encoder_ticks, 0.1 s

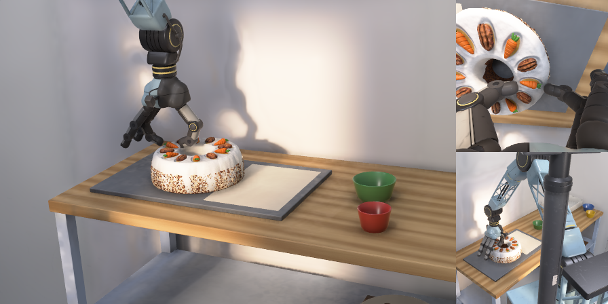R joints 5 46 15 101 -18 35 -95, 732 71 91, 0 0 -100, -44 90 0, 45, tips 0 -37 158, 30 114 165, 0 32 160, -30 113 167. Torso joints 606. Base. Camera -303 -1434 669, 60 74 -32, 76 -64 -6
2107,2573,2218,3199,1839,2448,962,45,0,-37,158,30,114,165,0,32,160,-30,113,167,606,0,0,2048

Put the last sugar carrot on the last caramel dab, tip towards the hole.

2109,2567,2220,3200,1841,2453,960,48,0,-38,158,30,118,163,0,32,160,-30,116,164,606,0,0,2048
